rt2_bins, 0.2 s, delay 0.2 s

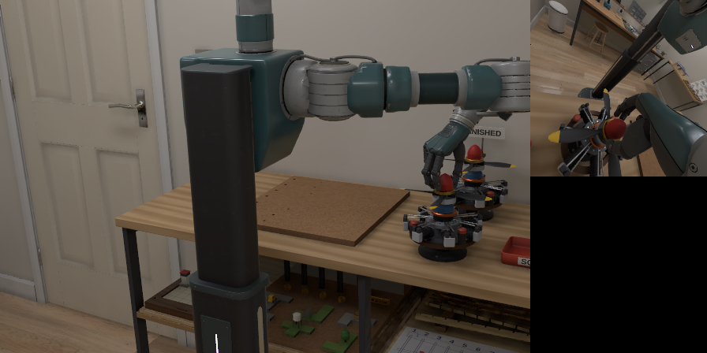R 407 -293 181, 0 2 -100, -86 51 1, 44, tips 15 17 125, 23 76 125, 7 76 125, -10 40 66, -21 40 60. Base. Camera -1102 -711 695, 82 49 -30, 50 -86 -5

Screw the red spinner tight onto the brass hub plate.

0 128 127 129 127 127 167 140 128 128 128 128 128 128 128 128 128 128 128 128 128 128 128 128 128 128
